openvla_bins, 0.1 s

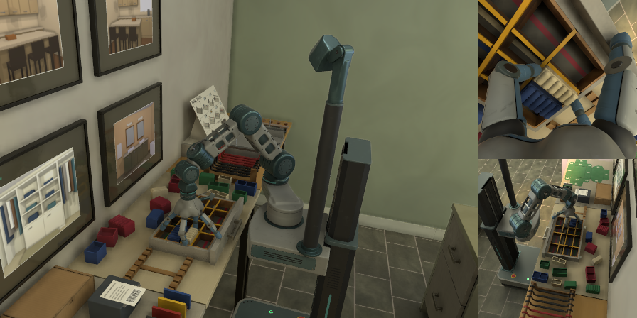R -187 286 1533, 0 92 39, -25 38 -89, 86, tips 0 -52 157, 115 0 146, 0 53 157, -114 0 146. Base. Camera 1749, 7 -91 -41

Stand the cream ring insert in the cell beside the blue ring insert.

128 128 128 128 128 128 140 128 126 128 128 128 128 128 130 128 128 128 128 128 128 128
